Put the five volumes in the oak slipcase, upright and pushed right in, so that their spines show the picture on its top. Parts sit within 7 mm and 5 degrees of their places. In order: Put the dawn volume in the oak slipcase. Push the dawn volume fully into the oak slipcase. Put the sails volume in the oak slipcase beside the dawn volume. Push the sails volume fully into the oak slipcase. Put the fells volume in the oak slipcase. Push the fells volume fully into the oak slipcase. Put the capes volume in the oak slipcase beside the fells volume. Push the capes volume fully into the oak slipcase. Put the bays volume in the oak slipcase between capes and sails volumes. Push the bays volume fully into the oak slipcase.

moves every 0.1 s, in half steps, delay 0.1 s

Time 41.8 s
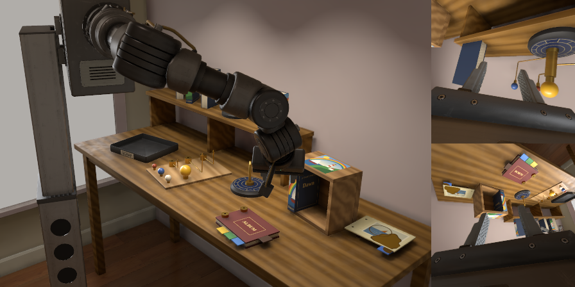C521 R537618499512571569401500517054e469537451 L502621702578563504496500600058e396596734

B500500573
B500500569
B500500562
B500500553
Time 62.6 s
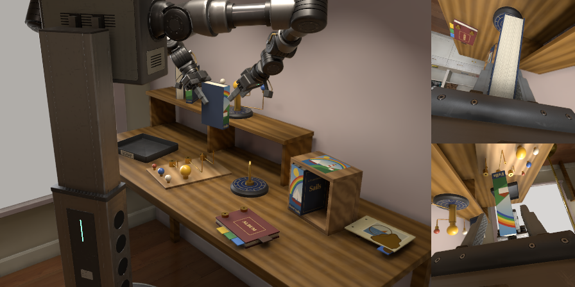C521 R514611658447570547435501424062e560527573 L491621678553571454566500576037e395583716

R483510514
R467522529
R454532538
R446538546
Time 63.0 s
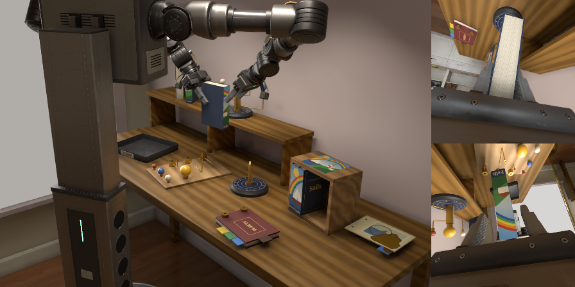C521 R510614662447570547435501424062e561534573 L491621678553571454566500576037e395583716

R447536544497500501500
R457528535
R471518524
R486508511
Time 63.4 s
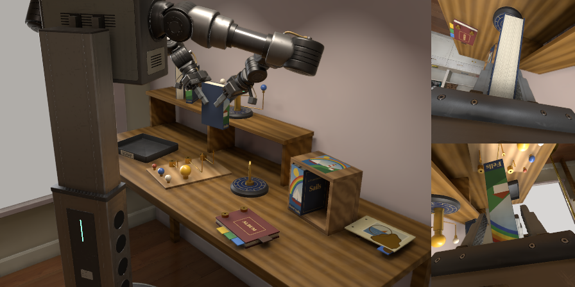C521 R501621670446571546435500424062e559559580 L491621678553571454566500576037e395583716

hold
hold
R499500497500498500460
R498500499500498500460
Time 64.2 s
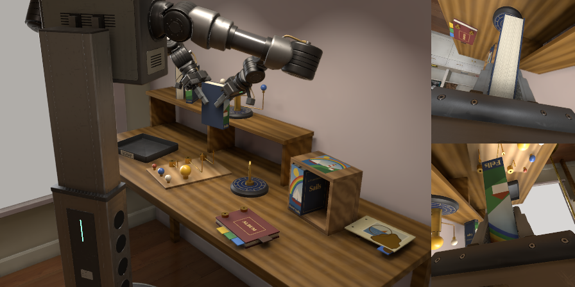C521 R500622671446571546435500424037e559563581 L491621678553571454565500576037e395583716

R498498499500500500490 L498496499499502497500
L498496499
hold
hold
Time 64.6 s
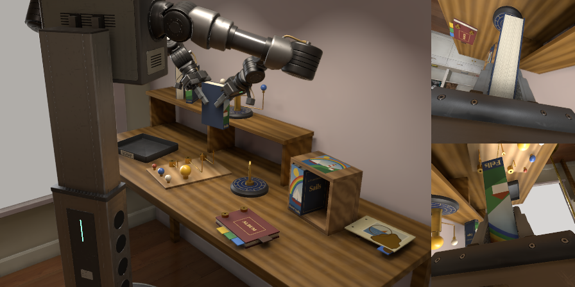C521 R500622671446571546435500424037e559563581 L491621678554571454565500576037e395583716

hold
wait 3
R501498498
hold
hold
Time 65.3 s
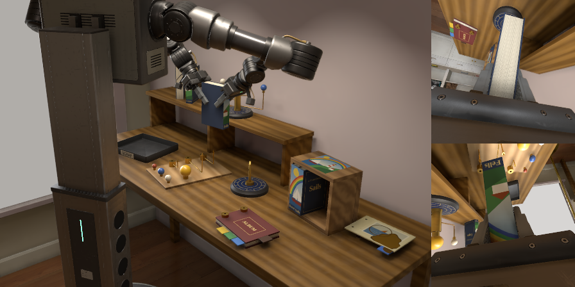C521 R500622671446571546435500424037e559563581 L491621678554571454565500576037e395583716

hold
L496500498500502500522
hold
hold
R497494501504500502500 L497500501
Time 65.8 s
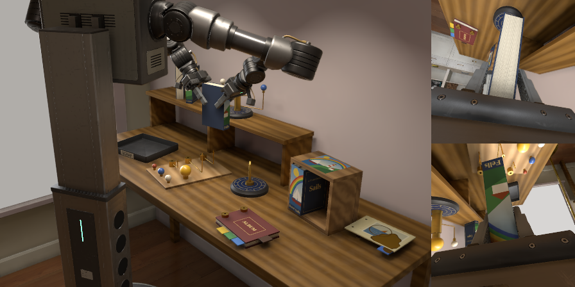C521 R500622670447571545435500424037e559563581 L491621678553571454566500575059e395583716

R498494499
hold
R505494494 L491498505
R519496482 L477494516
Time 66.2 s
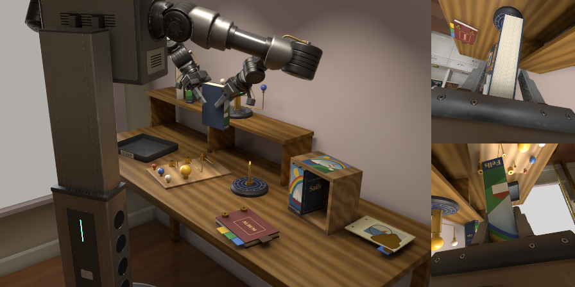C521 R500622670447571546435500424037e559563581 L491621678553571453566500575059e395583716

R529510469499510502500 L457490535501496498500
R532532460499522502500 L435484556501494498500
R523558455497536503500 L419482571499488497500e404494551
R515580454494548504500 L414480582495482496500e389492550
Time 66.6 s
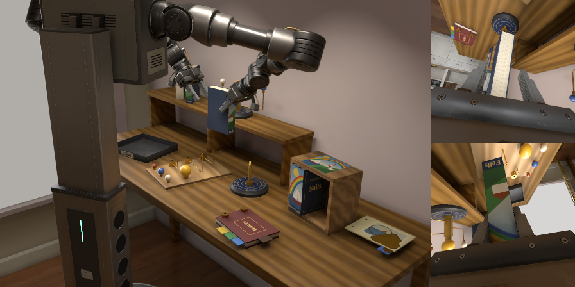C521 R506627665451571550428499431037e559555576 L482619686555570455564499577059e388584720

R510590450493556506500 L414484586496476494500
R511590437492560503500 L416484587494472493500
R518576418492556503500 L418486583496470494500
R520558399492550503500 L415488580496468494500
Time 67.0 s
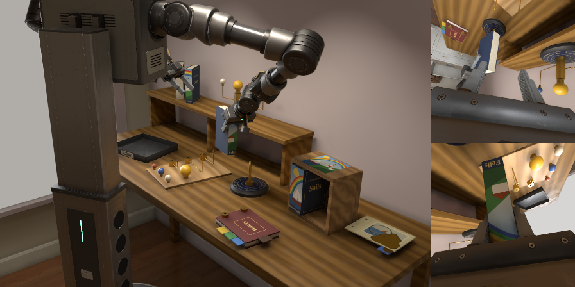C521 R509644654472574562407495463037e557555569 L466616704565567463549500587059e365584728

R525538384493544501500 L412492583498462495500
R524522379494536499500 L409498579497456497500
R527516378495534498500 L406502580499450497500
R531514380496536498500 L405506578501448498500
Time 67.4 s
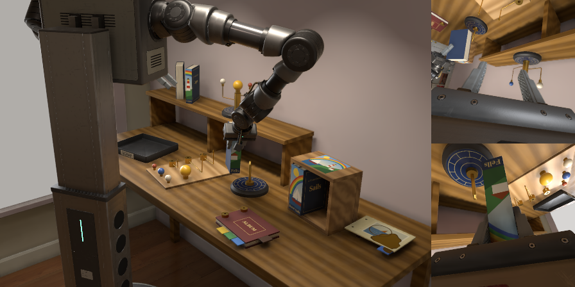C521 R514652632490576564401494491037e556552564 L449615720574564482524500597059e342587728

R537514381499540497500 L405510578500444500500
R544514379502544496500 L405510573500442500500
R551516383502546495500 L403512572500442500500
R555516384505550494500e470530455 L402512570500442500500
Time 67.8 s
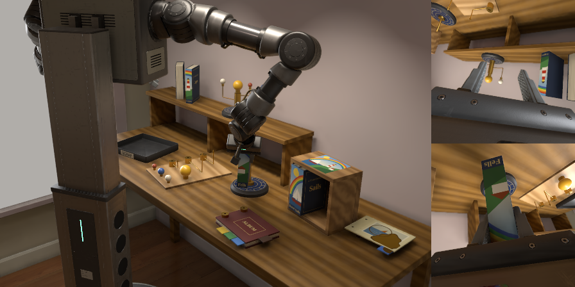C521 R522655609509577563402496519037e553552558 L430616735576564511486500599059e321589722

R561516390508554493500 L401512573500442500500
R566518389510558492500 L399514572500440500500
R567518392509558489500 L400512571500442500500
R568516390509560489500 L400512569500442500500e448490470
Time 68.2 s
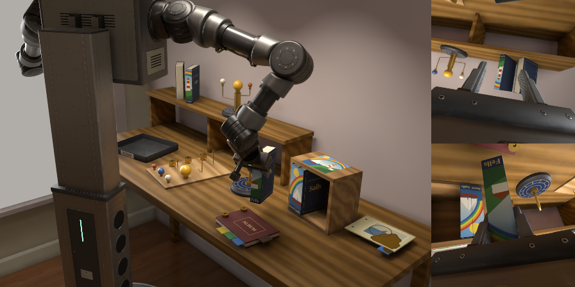C521 R535659587536573558415499553037e546559549 L411619750566564539448500586059e305589715

R570516391511558490500 L411510560500450500500e460488477
R569520393511556490500 L430510547502460501500e473492483
R564524408509544491500 L459506527502476501500e487498490
R555530428505530494500 L481504513e495500496
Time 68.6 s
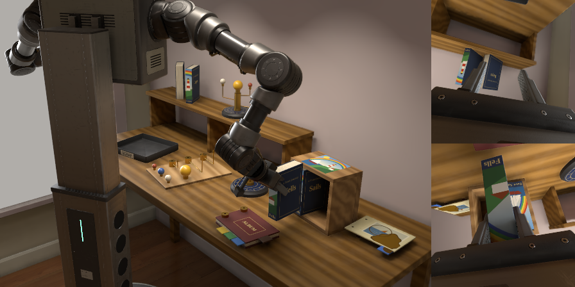C521 R549664566560567544441499581037e537565540 L395621761550564558424500565059e297587710

R545534450502516496500
R535532467502508496500
R524522480 L500500500
hold
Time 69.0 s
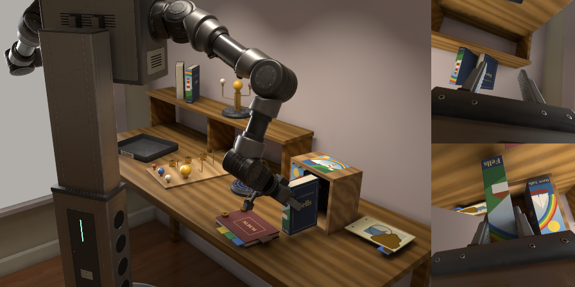C521 R557671557565566538450499587037e533569538 L394621762548564559423499563059e296587709

hold
hold
hold
hold
hold
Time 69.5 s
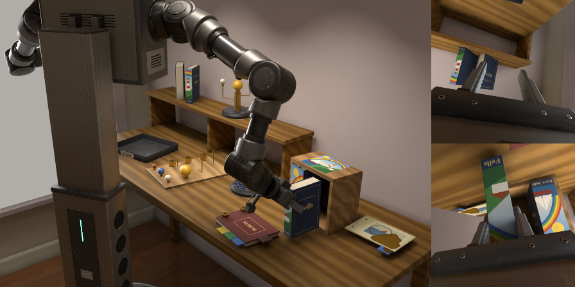C521 R558672556565566538450499587037e532570538 L394621762548564559423499564059e296587709

L497500501
L497502503
hold
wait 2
R503500503
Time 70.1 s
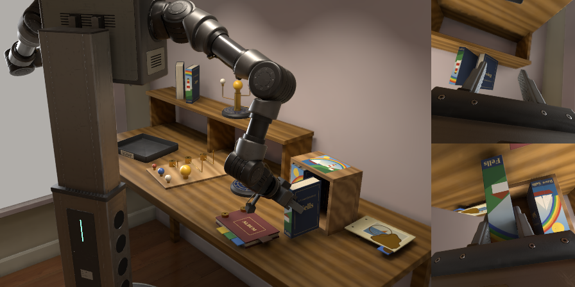C521 R558672556565566538450499587037e532570538 L394621762548564559423500564059e296587709

R506506505502500496500
R509510509502500495500
R509508509
R510504507
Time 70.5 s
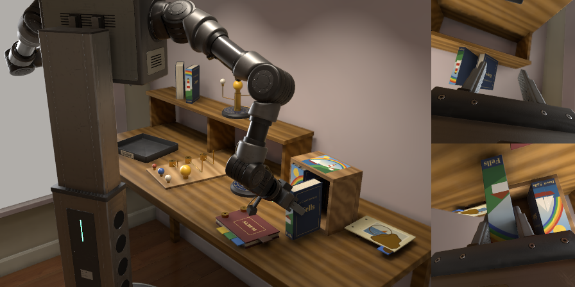C521 R560674558566565538450500587037e532571538 L394621762548564559423499564059e296587709

R510498507502500496500
R511496509
R513496510
R516498509
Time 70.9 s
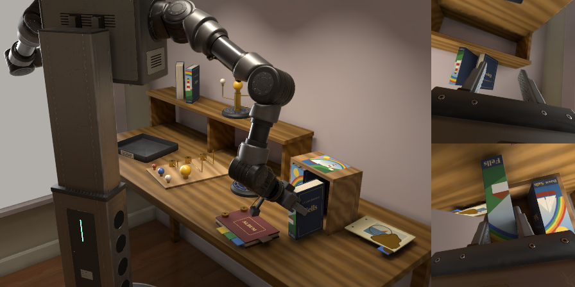C521 R562675559566564539450500587037e532572539 L394621762548564559423499564059e296587709

R517498510
R523494513500500500500
R527492517497500503500
R539490520495500506500 L500500500
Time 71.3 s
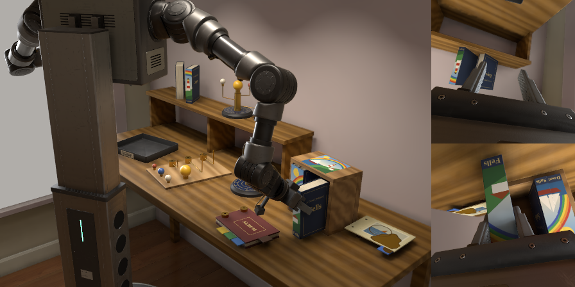C521 R566675561566565538450500587037e534572540 L394621762549564559423499564059e296587709

R546492523498500505500
R547494522498500504500
R543496517
R529496509500500500500
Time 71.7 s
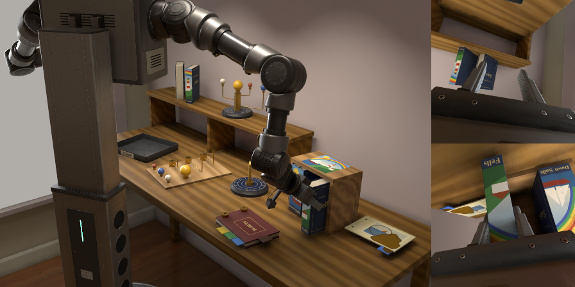C521 R575674565563569536450500587037e541566545 L394621762549564559423500564059e296587709

R516498503
R504498502
R502498501501500498512
hold
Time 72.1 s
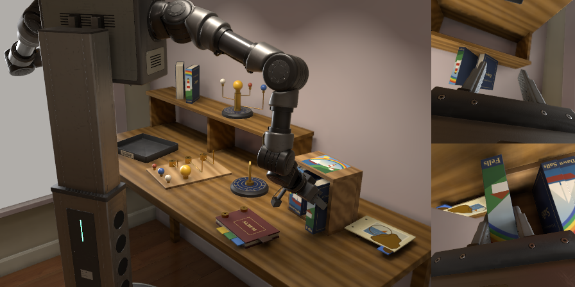C521 R578674566563569536450500587037e542565547 L394621762549564559423500564059e296587709

hold
hold
hold
hold
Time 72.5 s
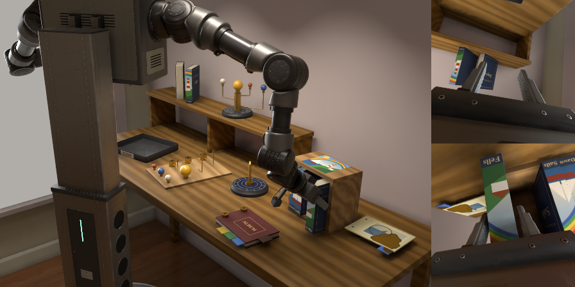C521 R578674566563569536450500587049e542565547 L394621762549564559423500564059e296587709

R495502498
R475506487
R454512475
R441514466
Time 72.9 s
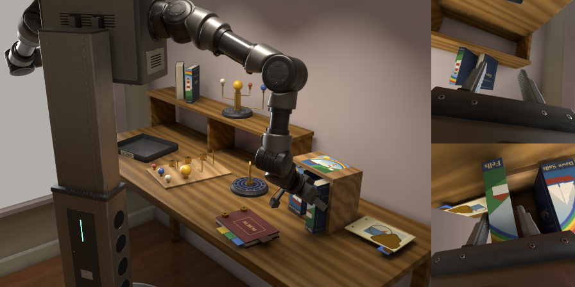C521 R575674565563569536450500587049e542566546 L394621762548564559423500564059e296587709

R442518467
R462540478
R484560491
R500550500
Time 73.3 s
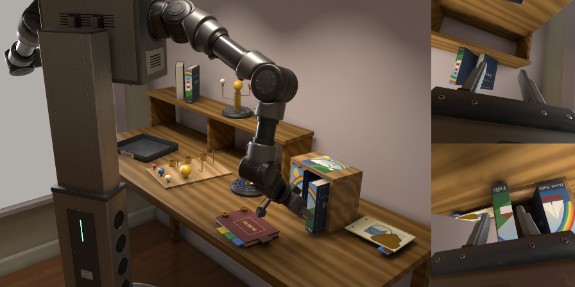C521 R566680560563569536450500587049e534571541 L393621762549564559423500564059e296587709

hold
hold
R497498501500500500467
hold
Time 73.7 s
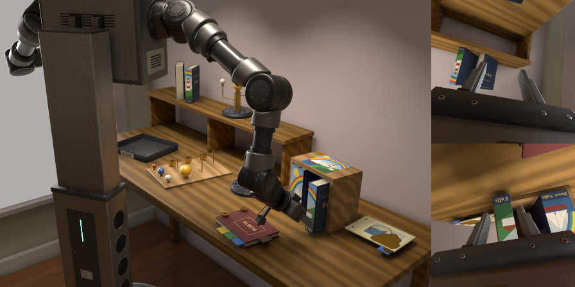C521 R566685560563568537450500587049e531577540 L394621762548564559423499564059e296587709

hold
hold
hold
hold
R502500501
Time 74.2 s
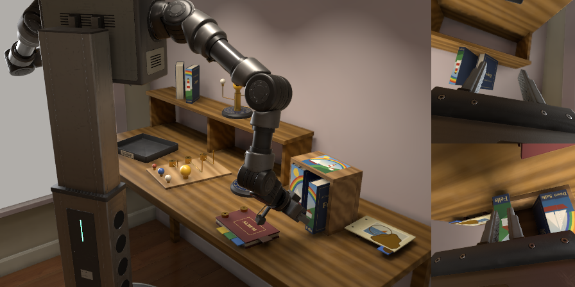C521 R566685560563568537450500587016e530577540 L394621762549564559423500564059e296587709

R511500505
R523500513
R540502523
R552502530
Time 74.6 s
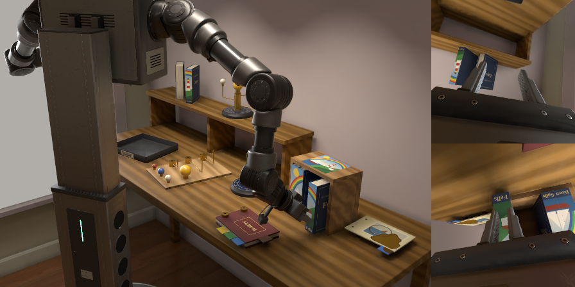C521 R569685561563568537450500587016e531577541 L394621762549564559423500564059e296587709

R554500531
R547500528
R533500519
R523498513
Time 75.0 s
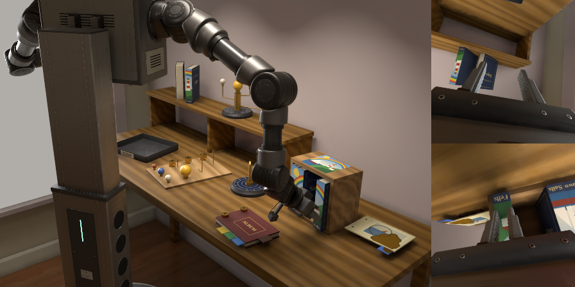C521 R577686566563569536450500586016e535576544 L394621762549564559423500564059e296587709

R514498508
hold
hold
hold
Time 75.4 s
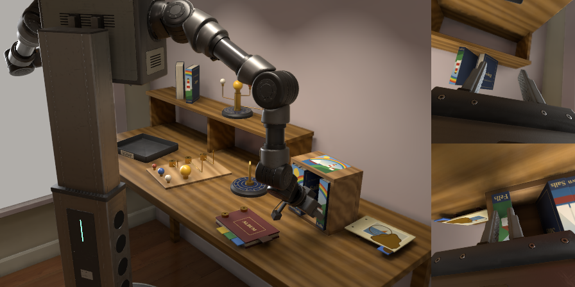C521 R579685567563569537450500586016e536576545 L394621762549564559423500564059e296587709

R502500501
R493498497
R475492488
R457488493501496498500
R445484510501492498500
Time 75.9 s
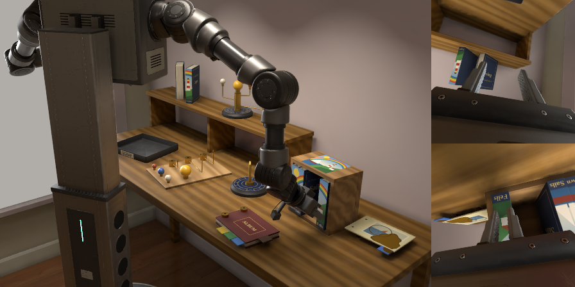C521 R577685567563568537450500586016e535576545 L394621762548564559423500564059e296587709

R441480541503484499500
R438474573503478499500
R437470594501472498500e522488519
R437468605501470498500
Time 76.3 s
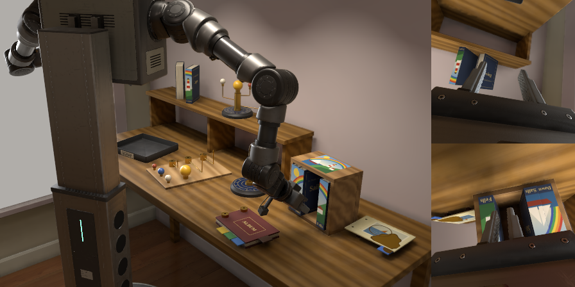C521 R566681573560567543442500581016e536574544 L393621762549564559423500564059e296587709

R434468606501468498500
R434470606503470499500
R432468605503470499500
R432468605502470501500
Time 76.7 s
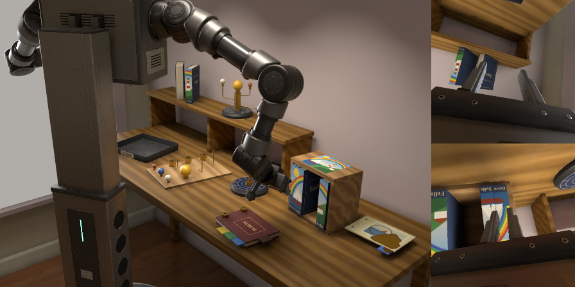C521 R553675594551567554427500568016e540572547 L394621762548564559423500564059e296587709

R433468603502470501500
R434468606503470499500
R432470605503470499500
R432470605501468498500
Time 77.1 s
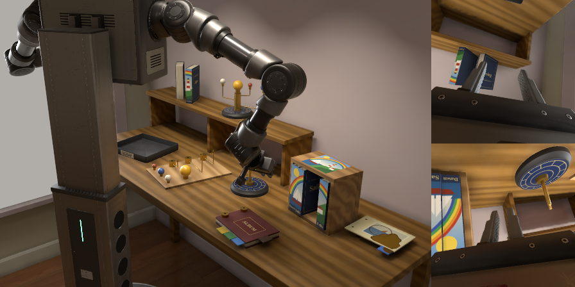C521 R540668614539566564415500552016e542572551 L394621762548564559423500564059e296587709

R430468604501468498500
R434468602502472501500
R433468603502474501500
R436468602502476501500e505530537
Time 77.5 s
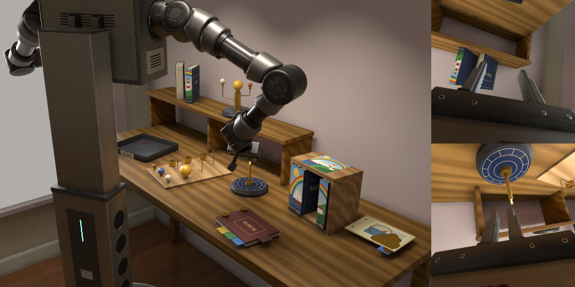C521 R527662635526565571406501534016e543575555 L394621762548564559423500564059e296587709

R437468603500480500503
R439466604500482500500
R440466602500486500506
R442464603500490500500
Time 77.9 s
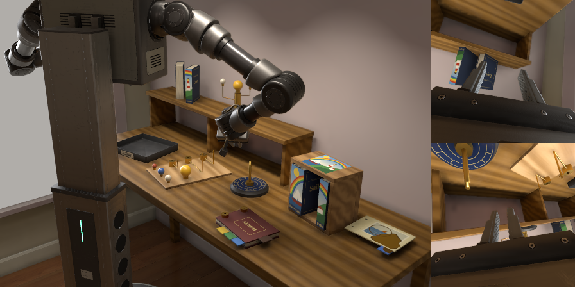C521 R515656656516565574402501521019e543583562 L394621762548564559423500564059e296587709

R444464602499494502503
R445462605
R448462604497500501504
R450464605497504501500
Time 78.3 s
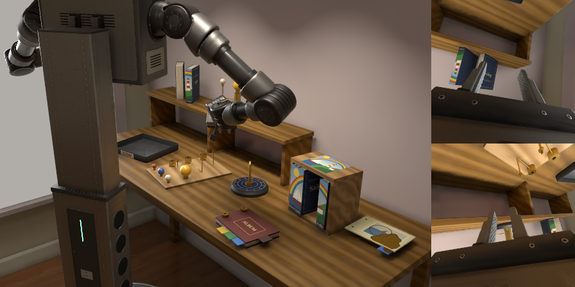C521 R504649676513565575401501516025e539596574 L394621762548564559423499564059e296587709

R450464605497506501503
R448464604e446564609
R448462604499504502504e444552617
R451462603497504501500
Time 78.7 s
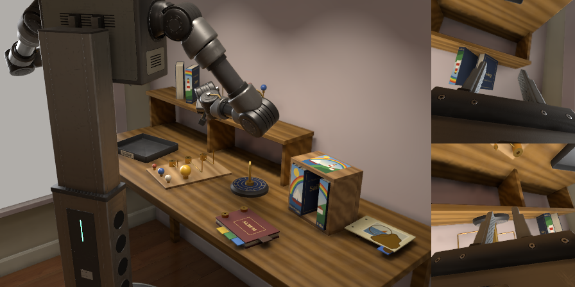C521 R494642697514566573402501519032e529611593 L394621762548564559423499564059e296587709

R450462605497506501504e445526631
R453462604e453508632
R449462606500504500504
R451464603497506501500
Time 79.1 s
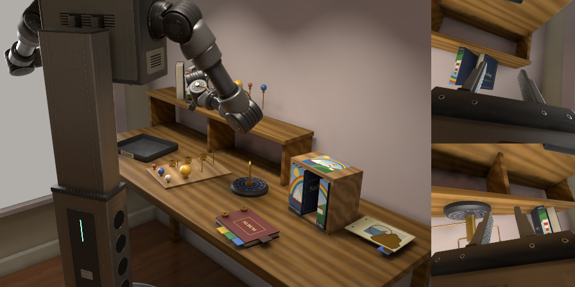C521 R485634718516567572402500522040e519616619 L394621762548564559423499564059e296587709

R449462602497506501504
R452462601497506501500
R451462603499504502503
R451462603499504502500
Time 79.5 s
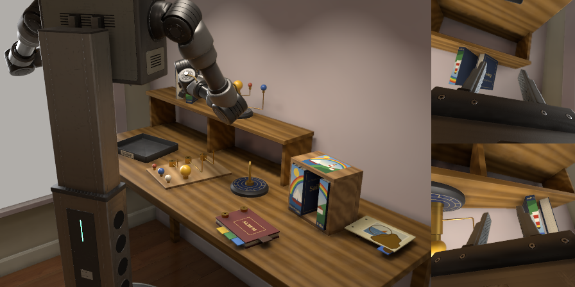C521 R475627739519568570403501526048e507615642 L394621762548564559423500564059e296587709

R451462603497504501504
R451462603498504499500
R457468588500504500500
R468476565500504500500
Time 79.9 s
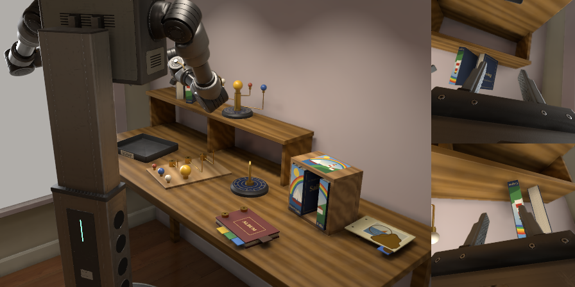C521 R465620759521570569404501528055e490609660 L394621762548564559423499564059e296587709

R483486538
R495494515
hold
hold
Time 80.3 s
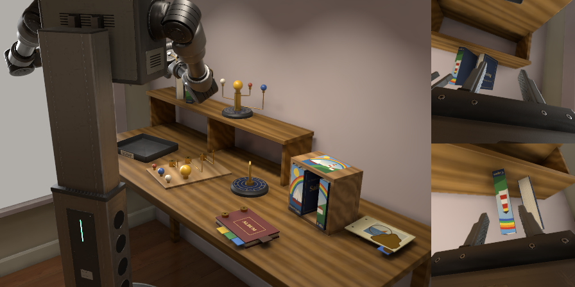C521 R461616769522570568405501530055e483603668 L393621762549564559423500564059e296587709

hold
hold
hold
hold
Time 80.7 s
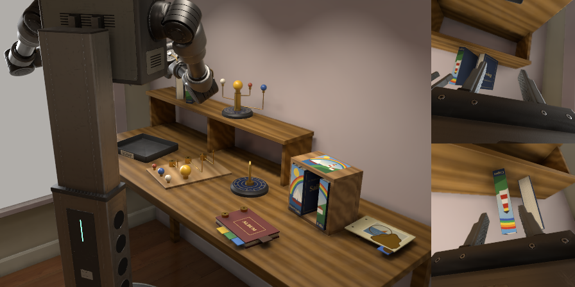C521 R461616769522570568405501530055e483604668 L394621762549564559423500564059e296587709

R502500501
hold
hold
hold
